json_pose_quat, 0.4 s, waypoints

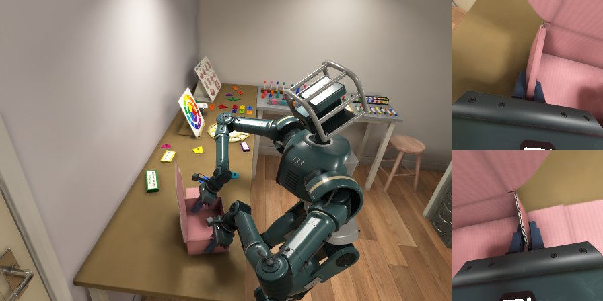R 480 -94 19, 56 3 -83, 5 -100 -1, 13. L 438 134 27, 55 3 -84, 6 -100 0, 9. Base. Camera 494 874 916, -12 -84 -52, -99 11 5
{"right": {"position": [0.480, -0.094, 0.019], "rotation": [0.010, -0.956, -0.021, -0.294], "gripper": 0.013}, "left": {"position": [0.438, 0.134, 0.027], "rotation": [0.008, -0.958, -0.027, -0.286], "gripper": 0.009}, "base": [0.000, 0.000, 0.000]}

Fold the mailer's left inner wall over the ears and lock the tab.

{"right": {"position": [0.476, -0.094, 0.016], "rotation": [0.010, -0.954, -0.021, -0.298]}, "left": {"position": [0.440, 0.135, 0.020], "rotation": [0.014, -0.951, -0.029, -0.308], "gripper": 0.001}}
